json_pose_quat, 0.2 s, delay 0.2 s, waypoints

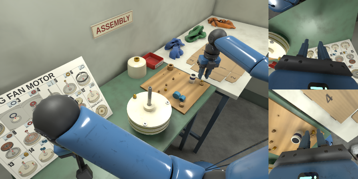R 400 -351 53, 0 0 -100, -71 -70 0, 25. L 440 340 176, 13 -7 -99, 50 87 0, 34. Base. Camera 198 372 618, 51 -49 -71, -72 -70 -3
{"right": {"position": [0.400, -0.351, 0.053], "rotation": [0.000, 0.923, -0.385, 0.002], "gripper": 0.025}, "left": {"position": [0.440, 0.340, 0.176], "rotation": [0.071, 0.258, 0.963, -0.019], "gripper": 0.034}, "base": [0.000, 0.000, 0.000]}

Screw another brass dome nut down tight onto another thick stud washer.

{"right": {"position": [0.403, -0.349, 0.038], "rotation": [0.000, 0.955, -0.297, 0.001]}, "left": {"rotation": [0.073, 0.257, 0.963, -0.020]}}
